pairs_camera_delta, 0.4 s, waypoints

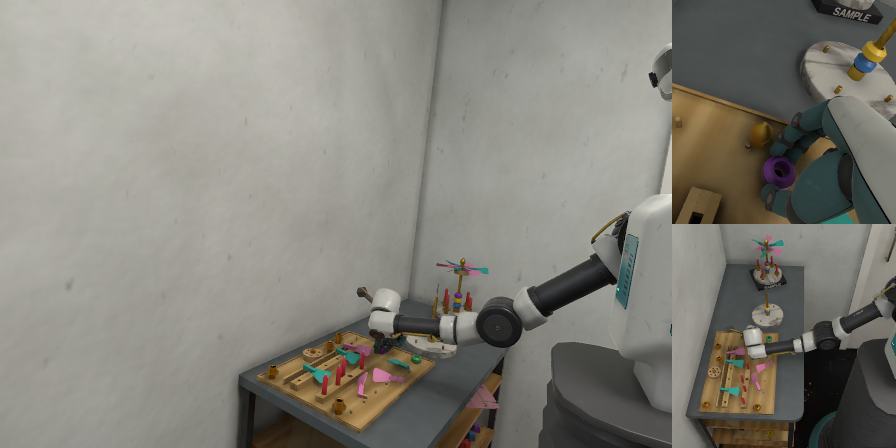R 143 390 1233, -30 90 31, 69 -2 73, 25, tips 15 27 124, 23 67 125, 6 68 125, -10 40 61, -20 40 55. Base. Camera 545, 9 -99 -12

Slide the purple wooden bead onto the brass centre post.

position x=+1 y=-7 z=-1 grip=-14 thumb thumb_x=+1 thumb_y=+10 thumb_z=-2 index index_x=-1 index_y=-5 index_z=-1 middle middle_x=+0 middle_y=-7 middle_z=-2 ring ring_x=+0 ring_y=+0 ring_z=-3 little little_x=+0 little_y=+0 little_z=-3 | base forward=+0 left=+0 turn_left=+0.0
